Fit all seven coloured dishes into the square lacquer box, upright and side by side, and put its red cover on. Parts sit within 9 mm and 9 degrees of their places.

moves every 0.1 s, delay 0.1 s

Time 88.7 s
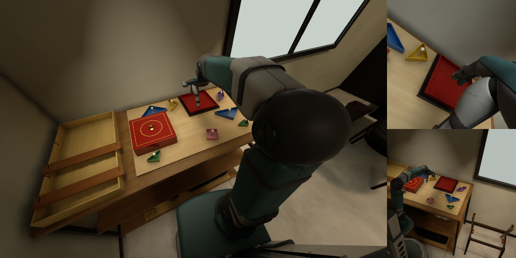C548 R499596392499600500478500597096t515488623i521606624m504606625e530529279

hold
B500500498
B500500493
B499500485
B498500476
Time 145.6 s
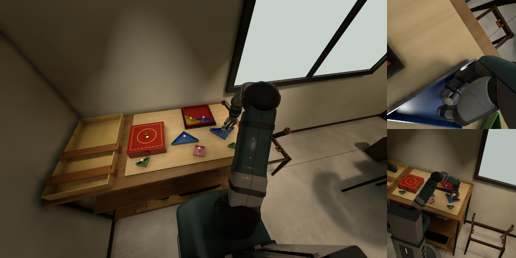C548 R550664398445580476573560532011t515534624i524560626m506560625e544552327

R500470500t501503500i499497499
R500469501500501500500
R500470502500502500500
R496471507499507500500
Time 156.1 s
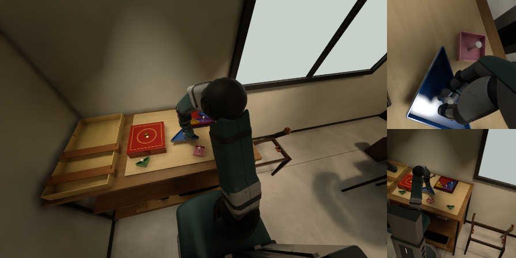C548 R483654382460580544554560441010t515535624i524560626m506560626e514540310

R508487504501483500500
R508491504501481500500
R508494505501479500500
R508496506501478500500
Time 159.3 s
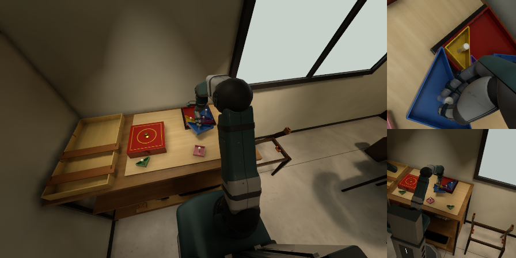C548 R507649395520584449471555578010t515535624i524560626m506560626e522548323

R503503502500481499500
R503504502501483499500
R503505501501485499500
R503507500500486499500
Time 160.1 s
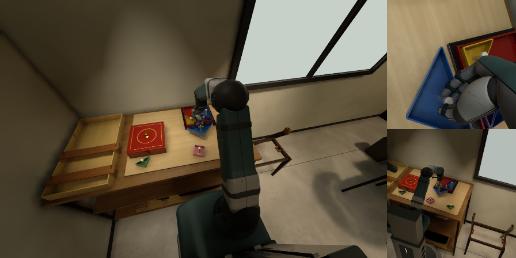C548 R509657396539583460446556563010t515535624i524560626m506560626e521551327

R500515500
R500516500
R500515500
R500513500
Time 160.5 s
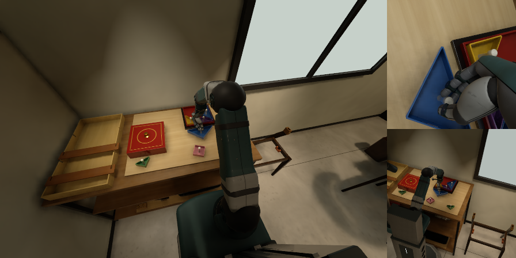C548 R509663396539583460446556563010t515535624i524560626m506560626e521554329

R500508500
hold
hold
R500501500t501502500
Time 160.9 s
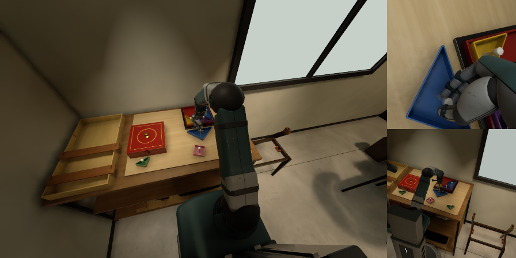C548 R509665396539583460446555563011t515533625i524559626m506559625e521554330

Rt500501500i500501500m500501500
Rt500498500i500503500m500503500
R500500501500499500500t500496499i500505500m500505500
Rt500494499i500507500m500507500
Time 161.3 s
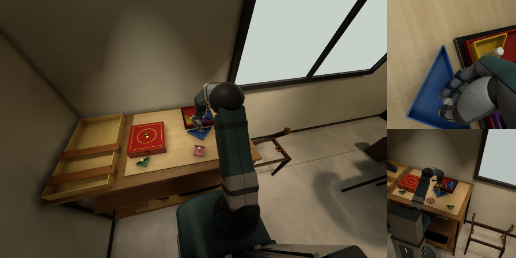C548 R509665396539583461446555563014t515531625i524561625m506560625e521554330

R500500500500500500500t500496500m500508501
Ri500503500m500509501
Rt501500500
R499501501m501509502
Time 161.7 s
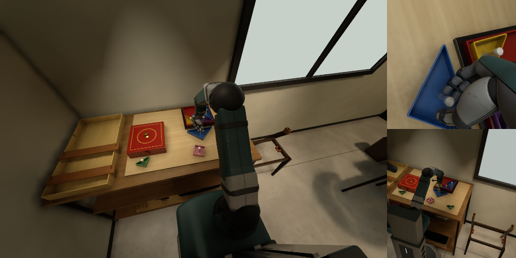C548 R509665396539583461446555563022t515527625i524566625m506563624e521554330

R499500502
R499495501m501509503
R499486500
R500479500502502500500m500503501
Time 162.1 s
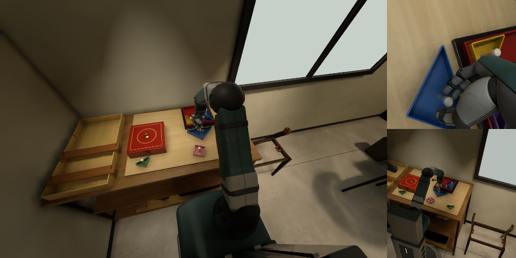C548 R509662396539583461446555563026t515528624i524566625m507571626e521553329

R501477500506506502500m500496499
R502481499510510503500m500494499
R502487498513514505500
R502493497516517507500
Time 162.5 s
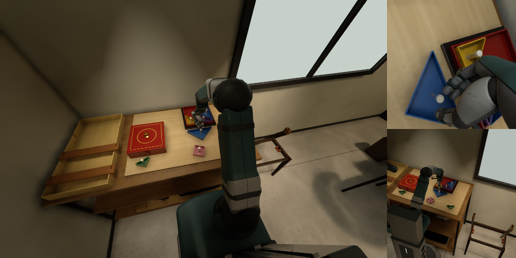C548 R509655397531589468453544577024t515528624i524566625m507567626e523546321

R502496497518519508500
R503498497519520510500
R503499496519520512500
R503500496517517511500
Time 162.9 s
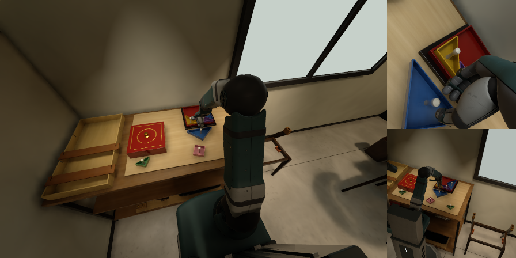C548 R509654396511599487474516595023t515528624i524566625m507566625e526539311

R502500497514513509500
R502500499509508506500
R501500500504504503500
hold
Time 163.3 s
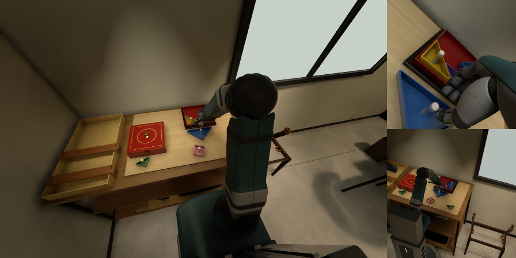C548 R510654396500600500486500599023t515528624i524566625m507566625e527538308

hold
R499507501
R499513502
R499517502500499500500
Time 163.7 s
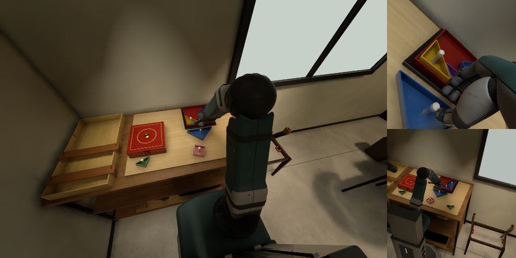C548 R509657396500600500486500599023t515528624i524566625m507566625e526539310

R499516501
R499514500
R500511500500500500500
R500507500
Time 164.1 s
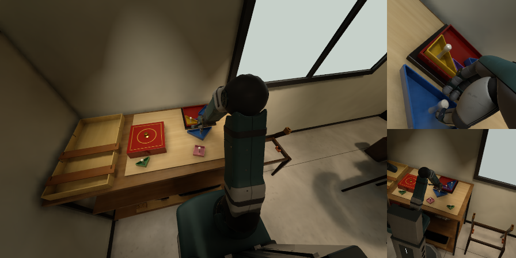C548 R509663396500600500485500599023t515528624i524566625m507566625e525541314

hold
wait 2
Rt500504500i500495500m500495500
hold
Ri500494500m500494500
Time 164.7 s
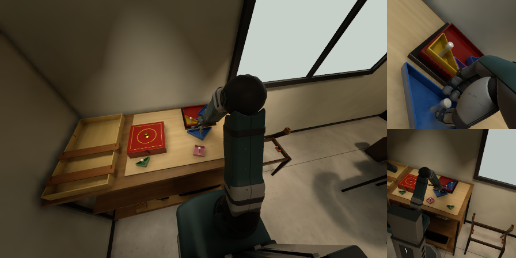C548 R509663396500600500485500599020t515529624i524564626m507564626e525541315

Rt500504500i500494500m500494500
Ri500494500m500494500
Rt500504500i500494500m500494500
Rt500499500i500494499m499499499
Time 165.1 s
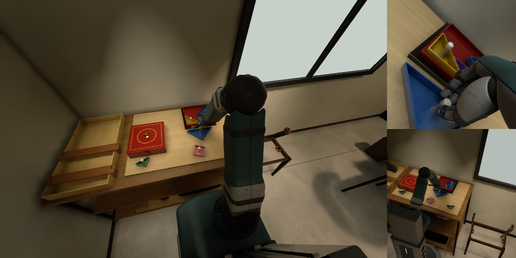C548 R509663396500600500485500599010t516533624i524557626m507558626e525541315

Rt500501500i500496500m499497499
Rt500505499i499498499m499496498
Rt500507498i499500499
R501500500t500507498i499499499m500496499
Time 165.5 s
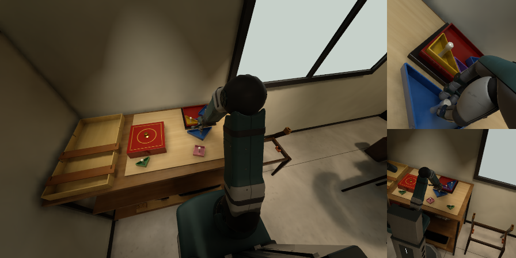C548 R509663396500600500485500599008t515532625i524554626m506556626e525541315

hold
hold
Ri500497499
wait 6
R500491500
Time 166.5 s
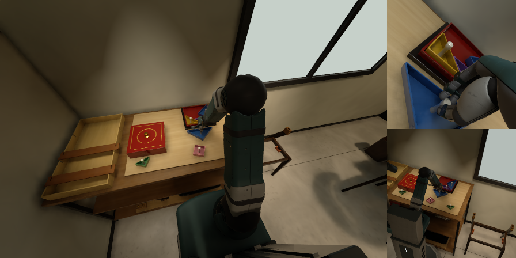C548 R509663396500600500485500599007t515533624i524554625m506556626e525541315

R500481500
R500472500
R500469500
R500468501t500506499m500495498
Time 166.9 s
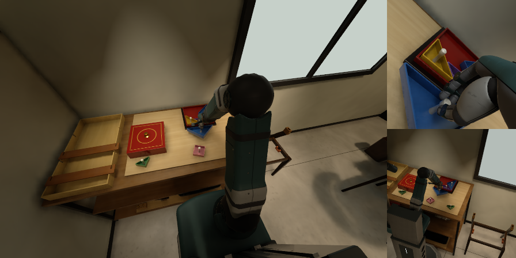C548 R509654396500600500485500599007t515533624i524554625m506556626e526538308

R499468504t500507498m500495497
R498472517t500508498i499497499m500494497
R495477531
R493487545
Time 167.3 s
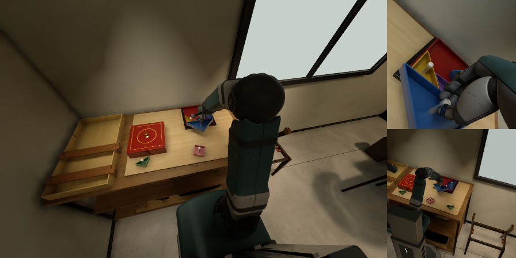C548 R508642403500600500485500599007t515533624i524554625m507556626e527536306

R492495553
R492500557
R492500558
R492500557501501501500
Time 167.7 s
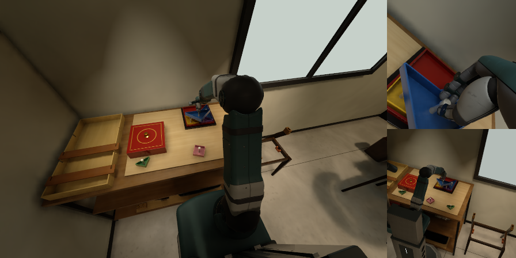C548 R505641426500600499485501599007t515533624i524554625m507556626e524546321

R492500557
R492500557
R493501555
R494508544
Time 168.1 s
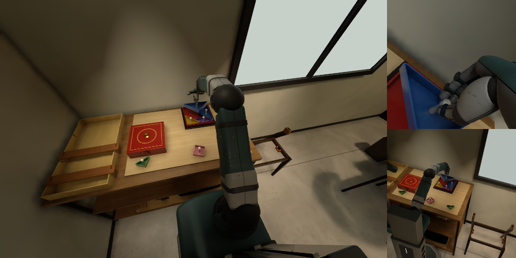C548 R502641449500600499486501599007t515533624i524554625m507556626e522563338

R496515530
R498520515
R500519505
R500512500
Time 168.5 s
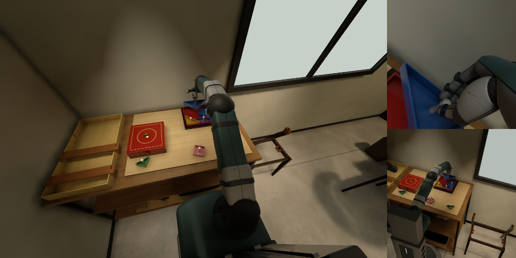C548 R501649457500600500486500599007t515533624i524554625m507556626e521574344

hold
R500500500
hold
hold
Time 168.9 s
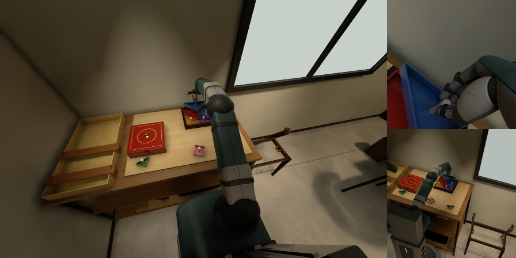C548 R501650457499600500486500599007t515533624i524554625m507556626e521574345

R501501500501501501500
R502504500502502501500
R502506500502501501500
R501506500
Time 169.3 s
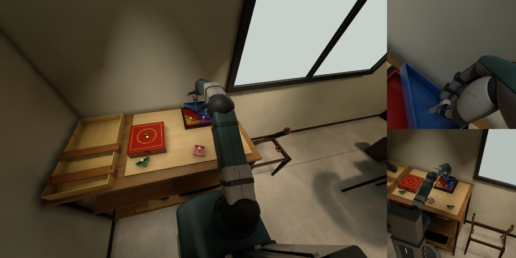C548 R501652457498600502487498599007t515533624i524554625m507556626e521574344

R500508499
R500511499
R500513500
R500512500
